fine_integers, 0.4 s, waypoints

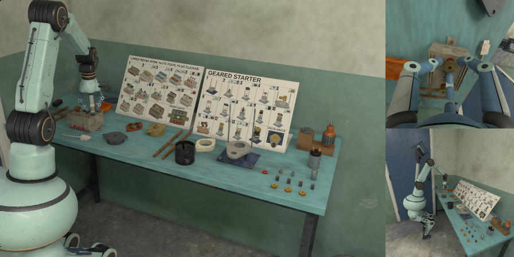R 404 119 97, -1 0 -100, -95 30 1, 33, tips 0 -24 146, 21 12 146, -21 12 147. Base. Camera -837 -961 783, 81 38 -44, 43 -90 1
40360,11900,9670,18488,-25297,-9,3287,0,-2429,14639,2120,1205,14648,-2130,1236,14660,0,0,0

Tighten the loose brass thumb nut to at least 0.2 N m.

40360,11900,9470,22070,-22245,-46,852,0,-1738,14636,1444,859,14647,-1451,781,14661,18,-23,1
